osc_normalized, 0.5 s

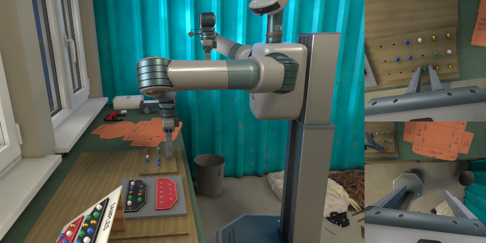R 324 -262 336, 0 0 -100, 0 -100 0, 128. L 485 94 37, 0 0 -100, 17 -98 0, 24. Base. Camera 300 1240 537, 10 -95 -29, -99 -10 -3

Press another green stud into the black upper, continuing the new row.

[0.000, 0.000, 0.000, 0.000, 0.000, 0.000, -1.00, -0.003, -0.003, 0.002, 0.003, 0.001, 0.001, 1.00, 0.000, 0.000, 0.000]
